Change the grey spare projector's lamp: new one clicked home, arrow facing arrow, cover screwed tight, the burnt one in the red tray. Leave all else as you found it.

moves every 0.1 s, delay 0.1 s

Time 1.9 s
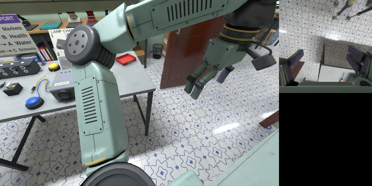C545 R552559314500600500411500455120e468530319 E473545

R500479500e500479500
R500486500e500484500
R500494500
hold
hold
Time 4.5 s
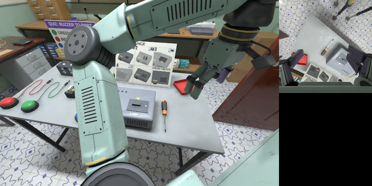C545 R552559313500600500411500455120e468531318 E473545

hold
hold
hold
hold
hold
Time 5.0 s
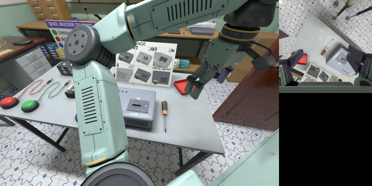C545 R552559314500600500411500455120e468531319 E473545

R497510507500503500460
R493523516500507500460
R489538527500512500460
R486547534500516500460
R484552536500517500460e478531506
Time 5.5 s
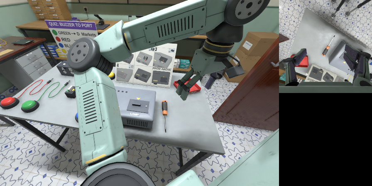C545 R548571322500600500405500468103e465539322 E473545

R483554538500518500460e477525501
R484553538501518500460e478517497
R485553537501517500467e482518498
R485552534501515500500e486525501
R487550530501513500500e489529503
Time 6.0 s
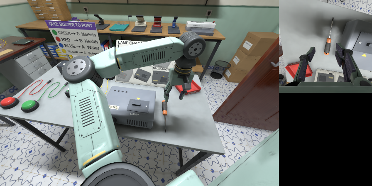C545 R539603344500600499400500503053e452557324 E473545

R492537519501509500500
R496525509501505500500
R498511503
hold
R500500500
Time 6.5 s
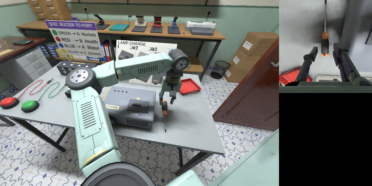C545 R537615349500600500401500512048e450564325 E473545

hold
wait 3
R501511501
R501522501
R501528500
R501526499
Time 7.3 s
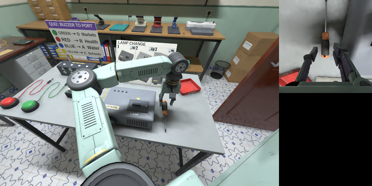C545 R537619349500600500401500511048e450566325 E473545

R500522499
R500517500
R500510500
hold
hold
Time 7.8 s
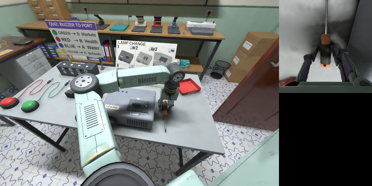C545 R537630349500600500401500511048e450571325 E473545

R500500501500500500460
R500500501500500500460
R500500500500500500460
R500500500500500500460
R499500500500500500464
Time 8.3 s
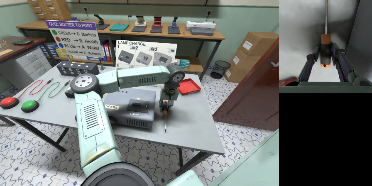C545 R537630349500600500401500511033e450571326 E473545

hold
R500500500
hold
hold
hold
R500489500
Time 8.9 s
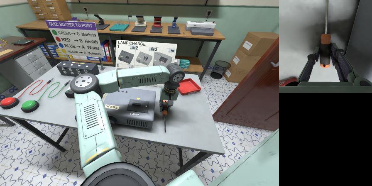C545 R537630349500600500401500512032e450571325 E473545

R499475500
R496458502500498500500
R493445504500495500500
R485440509499490500500
R476445514499485500500
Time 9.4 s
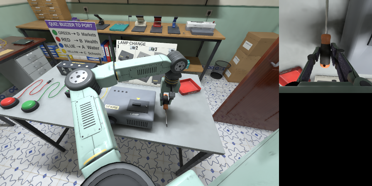C545 R536613350500600501400500508032e449562324 E473545

R465457520500478500500
R456468525500472500500
R450484527500469500500
R447496527500467501500
R445502521500466501500
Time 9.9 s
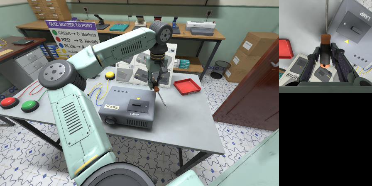C545 R513592363501600500409501459032e438552313 E473545

R443503513500465500500
R440503504500464500500
R440503497500465501500
R441503491500466501500
R442503487500467500500
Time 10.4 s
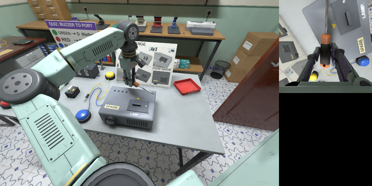C545 R481594367500600500454500411032e422551297 E473545

R445503485500469500500
R450503486499471500500
R462502489499478500500
R478501494500488501500
R490500498500495501500
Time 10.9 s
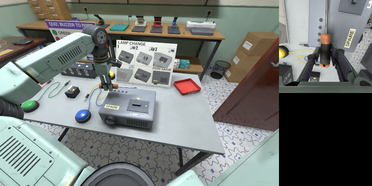C545 R456596360501600500502500400032e413551281 E473545

hold
hold
R501500500500500500500
hold
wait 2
R499508500500499500500
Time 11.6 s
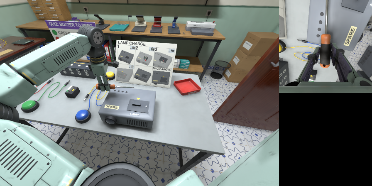C545 R454596360500600500505500400032e413551281 E473545

R498517501500498500500
R498520501
R499518501
R500515500
R500512500500499500520
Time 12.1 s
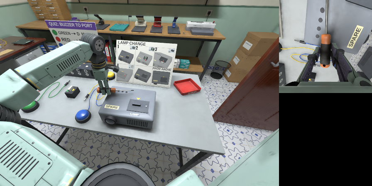C545 R454604360500600500507500400032e411555281 E473545

R500507500
hold
hold
hold
hold
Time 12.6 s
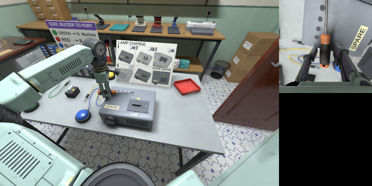C545 R454607360500600500508500400052e411556281 E473545

hold
hold
R498500500500502495500
R496499501501502489500
R493498501501501481500
R492497500501501475500
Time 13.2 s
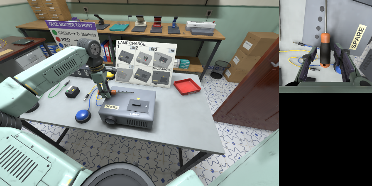C545 R453607360511599501506500400052e409559279 E473545

R490497499502501470500
R489498499502500467500
R490499500502500465500
R491501500502500465500
R491503499502500466500
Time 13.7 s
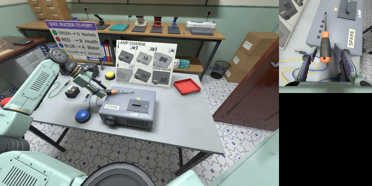C545 R447605360570572503505500400052e404586271 E473545

R492504499502500466500
R496506500501500467500
R500508501501500470500
R501507500501500474500
R501505500501501478500
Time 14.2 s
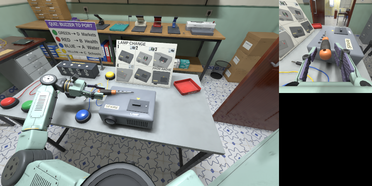C545 R444608360597526505505500400052e408606271 E473545

R501503500501501485500
R501502500501500490460
R500500500500500495460
R500500500500500498460
R500500500500500500460
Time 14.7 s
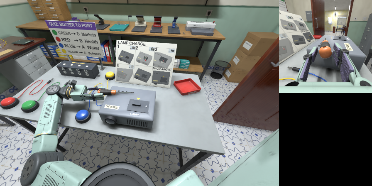C545 R444609360600504505505500400041e413616272 E473545

R500500500500500500460
hold
hold
hold
hold
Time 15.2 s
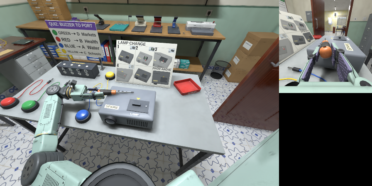C545 R444609360600504505505500400032e413616272 E473545

hold
R501486500501500504500
R502472500504500508500
R503461499512502514500
R505457500520504519500
R509457499526507521500e490461506
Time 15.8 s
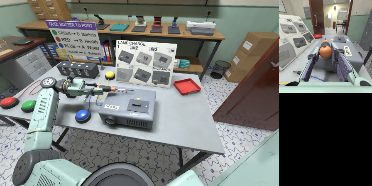C545 R445596360598520504502513401032e409605273 E473545

R513462497528510520500e493465506
R517466494528512519500e495470505
R520471491528514518500
R523474489528517518500
R524477488527520518500
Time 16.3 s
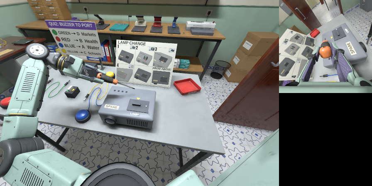C545 R454577357585553504468556424032e406588276 E473545

R526478489525522518500e501470508
R528479489524524518500e501464505
R530480488523525518500e502456503
R530483488522526517500e505460506
R531484488520528518500e508457506
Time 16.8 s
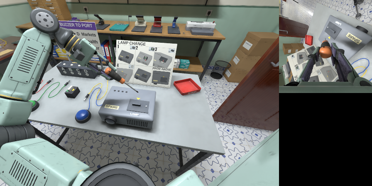C545 R469566350563578502424561478032e408569280 E473545

R532486489517529517500e512459510
R535487488515530518500
R537488488513531518500
R537489488511530518500
R539491488508530519500
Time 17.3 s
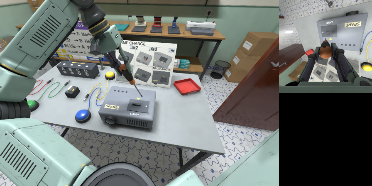C545 R488559344534594501414530540032e418550290 E473545

R540496488505528519500
R539500489503526518500e537471527
R529506493502519514500e528480519
R517510497501511509500
R506508499
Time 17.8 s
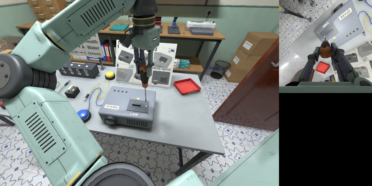C545 R506560339502600500435501576032e433539303 E473545

R502503500
R500500500
R500499500500500500500
hold
R500500500
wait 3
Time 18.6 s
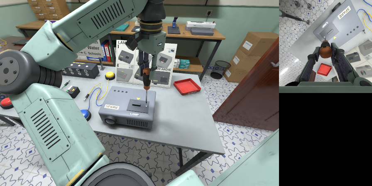C545 R507561339501600500437500578032e434539303 E473545

R501503496500499501500
R501506493
R501506495500499500500
R501506498
R500507500
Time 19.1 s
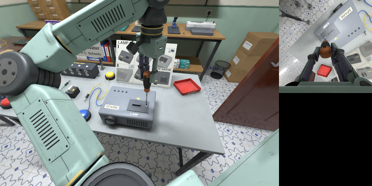C545 R508564337500600500436500577032e433540303 E473545

R500509500500496500500
R500506500500476500500
R500506500499455500500e498478481
R499506500499443500500e499474476
R499506500500440500500e499484484
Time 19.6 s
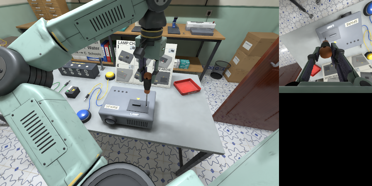C545 R508565337500600500405500531032e432533296 E473545

R499505500500439501500e499496495
R500505500500441501500e500501501
R500505500500440501500e500503502
R500505500500439501500e500502502
R499505500499441500500e499502501
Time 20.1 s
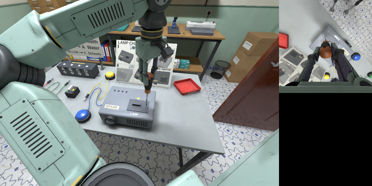C545 R508565336500600500432500427032e432531295 E473545

R499505500499441500500e499500500
R500505500499439501500e500500500
R500505500499439501500e501500501
R500504500499440501500e500502502
R500504500499441500500e500503502
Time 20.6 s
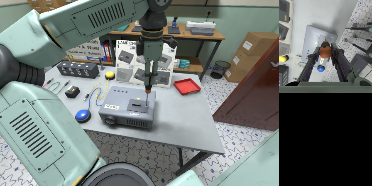C545 R508565336500600501535501406032e432531295 E473545

R500504500499440500500e500503502
R500504500499439500500e499503502
R500504500499441500500e499502502
R500504500499440500500e499502501
R500504500499439500500e499502501
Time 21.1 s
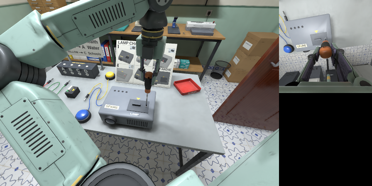C545 R508565337500600501598501479032e432531295 E473545

R500504501499440499500e499502501
R500504501500440499500e499503501
R500504501500439500500e499504502
R500504501500439500500e499504502
R500504501500445500500e499496496
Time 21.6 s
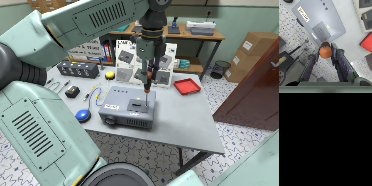C545 R508565337499600500561501580032e433531296 E473545

R500504500500466500500e499494494
R500504500500487500500
R500504501500497500500
hold
hold
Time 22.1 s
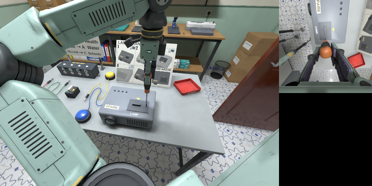C545 R508565337500600499523501597032e433530294 E473545

R500499500
R500495500500504500500
R500494500500525500500
R501497500500547500500
R501499500500557499500e500532526
R500500500500559500500e502524520
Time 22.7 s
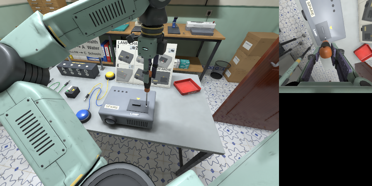C545 R508563337500600500565500576032e433538301 E473545

R500500500500560500500e501510508
R501500499500559500500e501500501
R500500499500559500500e500500500
R500500499500560500500e500500500
R500500500500559500500e500500500
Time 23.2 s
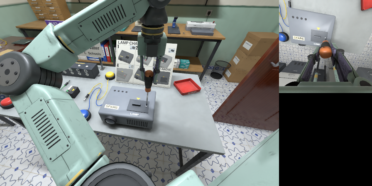C545 R508563336500600500597500475032e433540303 E473545

R500500500500559500500e500500500
R499500500500560500500e499500499
R499500499500559500500e499500499
R499500499500559500500e499500499
R500500500500560500500e500500500
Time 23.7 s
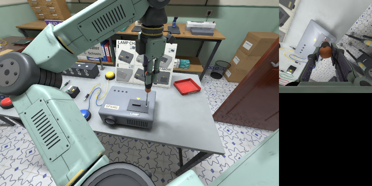C545 R508563336500600500520500402032e433540303 E473545

R500500501499559500500e500501501
R500500500499559500500e500500500
R499500500500560500500e500499499
R499499500500559500500e500500500
R500499501500560500500e500500500
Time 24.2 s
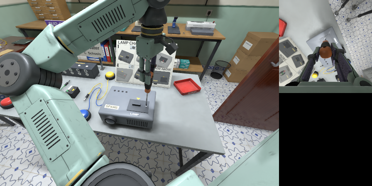C545 R507563336500600500421500439032e433541303 E473545

R500500501500560500500e500499499
R500500500500560500500e500498499
R500500500500556500500e500501501
R500500500500534500500
R500500500500512500500e501501501
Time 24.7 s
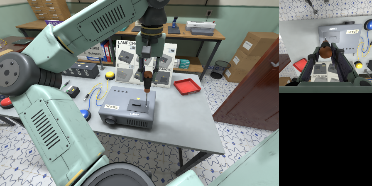C545 R507563336500600500405500533032e433541303 E473545

hold
hold
R500500500500499500500
R501501500500498500500
R501505499
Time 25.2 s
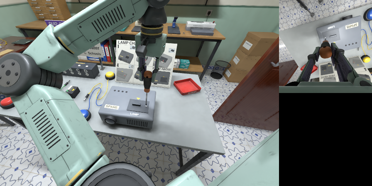C545 R508563336500600500409500542032e433541303 E473545

R501508499500496500500
R500506500500476500500
R500504500500455500500
R500504501500444500500
R500504501500441500500e500481484
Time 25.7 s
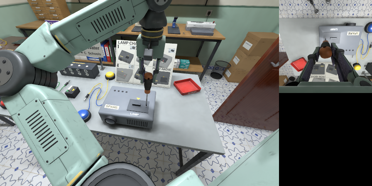C545 R508565336500600500400500497032e432534298 E473545

R500503501500440500500e500494494
R500503501500440500500e500498498
R500503501500440500500e500499499
R500503500500440500500e499499499
R500503500500440500500e499500499
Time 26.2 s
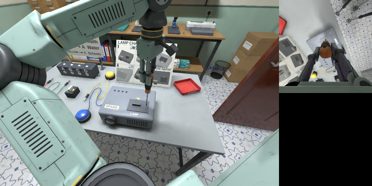C545 R508565337500600500459500409032e432531295 E473545

R499503501500440500500e499501500
R499503501499439500500e499502501
R499503500499440500500e499503502
R500503500500440500500e499503502
R500503500500440500500e500502501
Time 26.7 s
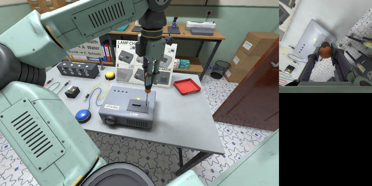C545 R508565337500600500563500422032e432531295 E473545

R500503500499439500500e500502501
R500503500500439500500e499501500
R500503500500439500500e499501500
R500503500500439500500e499501500
R500503500500440500500e499502500
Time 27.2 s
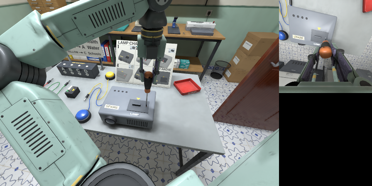C545 R508565337500600500597500524032e432531295 E473545

R500503500500441500500e498503501
R500503500500440500500e498503501
R500502500500444500500e499496496
R500498500500465500500
R500494500500491500500
